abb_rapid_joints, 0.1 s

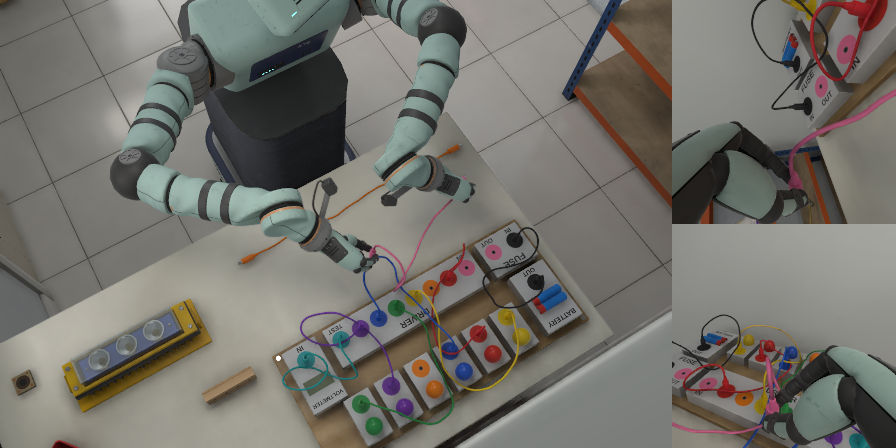R joints 124 69 -82 87 117 -54 75, 686 -100 1010, -1 63 -78, 100 1 0, 1, tips 11 29 105, 13 49 106, 5 37 56. L joints 141 33 -107 65 138 -139 118, 640 134 971, -30 53 -79, -86 -51 0, 2, tips 13 -28 104, 13 -49 105, 6 -37 54. Torso joints 84. Base. Camera 1042 -359 2180, -34 18 -92, 49 87 -1
T_ROB_R: MoveAbsJ [123.8,68.6,-82.0,86.6,117.3,-53.9,75.4], vmax, fine, tool0;
T_ROB_R: g_MoveTo 1.2;
T_ROB_R: Set_thumb [10.8,29.2,104.8];
T_ROB_R: Set_index [13.2,49.0,106.1];
T_ROB_R: Set_middle [5.5,37.0,55.6];
T_ROB_L: MoveAbsJ [140.8,32.5,-107.5,64.6,138.4,-138.8,118.3], vmax, fine, tool0;
T_ROB_L: g_MoveTo 2.0;
T_ROB_L: Set_thumb [13.4,-28.3,104.3];
T_ROB_L: Set_index [13.3,-48.6,105.1];
T_ROB_L: Set_middle [5.5,-37.2,54.2];
Set_torso [83.6];
Set_base [0.0,0.0,0.0];

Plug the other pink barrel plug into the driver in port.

T_ROB_R: MoveAbsJ [123.7,65.8,-82.1,84.3,116.4,-53.4,75.8], vmax, fine, tool0;
T_ROB_R: g_MoveTo 0.0;
T_ROB_R: Set_thumb [11.8,36.5,102.9];
T_ROB_R: Set_index [14.3,41.6,103.7];
T_ROB_R: Set_middle [5.4,36.9,54.8];
T_ROB_L: MoveAbsJ [140.8,36.0,-100.8,62.1,133.2,-134.2,112.8], vmax, fine, tool0;
T_ROB_L: g_MoveTo 0.0;
T_ROB_L: Set_thumb [13.6,-34.3,102.4];
T_ROB_L: Set_index [14.3,-42.3,103.1];
T_ROB_L: Set_middle [5.5,-37.1,54.5];
